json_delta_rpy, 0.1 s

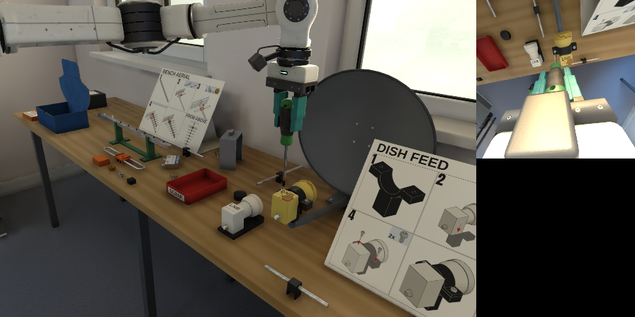R 804 -428 304, 0 0 -100, -16 -99 0, 33. Base. Camera 169 -772 526, 74 55 -39, 61 -79 2

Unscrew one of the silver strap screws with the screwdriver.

{"arm": {"position": {"x": 0.6, "y": 0.2, "z": -0.6}, "rotation": {"roll": 0.1, "pitch": -0.2, "yaw": -12.9}, "grip": 0.00}}
